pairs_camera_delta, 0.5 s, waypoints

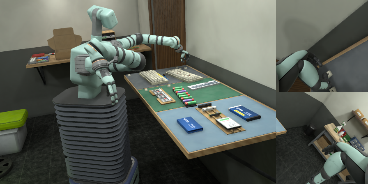R -102 23 1004, 9 93 35, 37 29 -88, 81, tips 13 -10 103, 18 89 104, 3 90 105. L 376 -237 2077, 9 94 34, -83 26 -50, 12, tips 15 -22 90, 14 -57 92, 5 -36 62. Base. Camera 1413, -9 -93 -35

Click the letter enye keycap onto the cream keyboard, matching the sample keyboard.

R: position x=+0 y=+0 z=+0 thumb thumb_x=+0 thumb_y=+0 thumb_z=+0 | L: position x=+8 y=+11 z=+35 rotation rx=+0.3 ry=+0.0 rz=-0.2 grip=+1 thumb thumb_x=+0 thumb_y=+0 thumb_z=+0 index index_x=+0 index_y=+0 index_z=+0 middle middle_x=+0 middle_y=+0 middle_z=+0 | base forward=+0 left=+0 turn_left=+0.0
